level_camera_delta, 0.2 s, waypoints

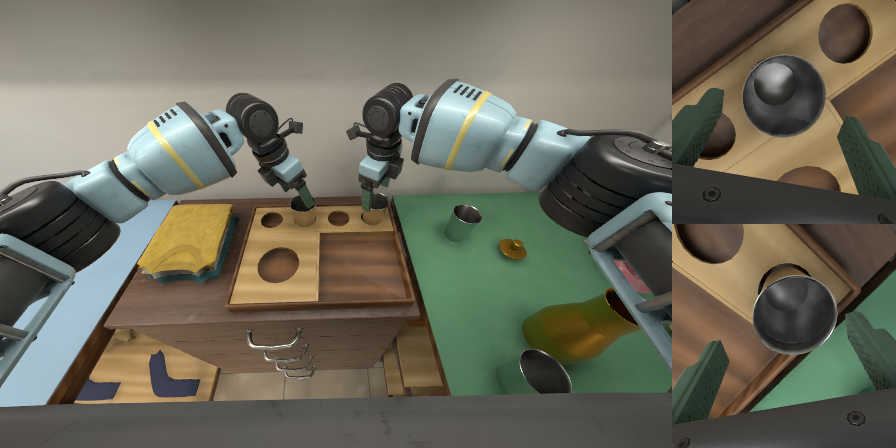R 102 375 428, 4 100 7, 56 -8 83, 89. L -98 376 428, 24 96 13, 69 -8 -72, 87. Base. Camera 506, 0 75 66, 100 0 0

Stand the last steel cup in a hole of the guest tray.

R503493454499475500501 L494492508499478500505 B500500500
